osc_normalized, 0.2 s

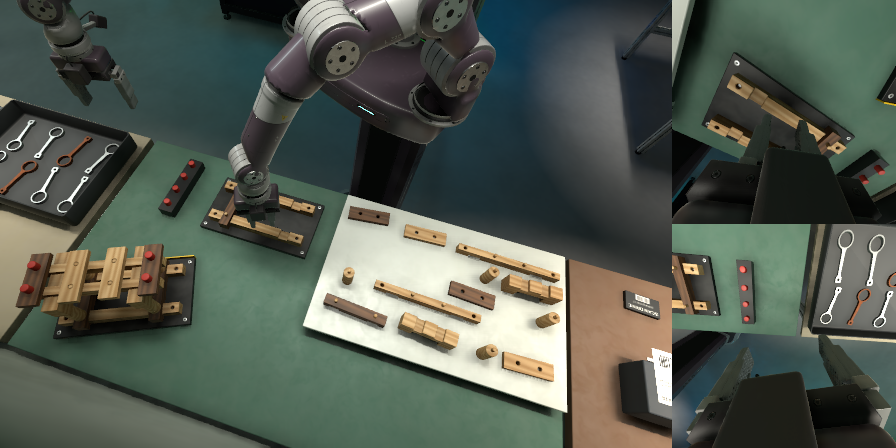R 511 -397 224, 0 0 -100, 64 -77 0, 94. L 436 5 57, 1 -1 -100, 76 -65 1, 36. Base. Camera 650 388 819, -38 -28 -88, -67 74 5

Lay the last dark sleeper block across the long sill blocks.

[0.000, 0.000, 0.000, 0.000, 0.000, 0.000, -1.00, 0.003, 0.253, 0.039, 0.002, -0.001, 0.226, 0.23, 0.000, 0.000, 0.000]
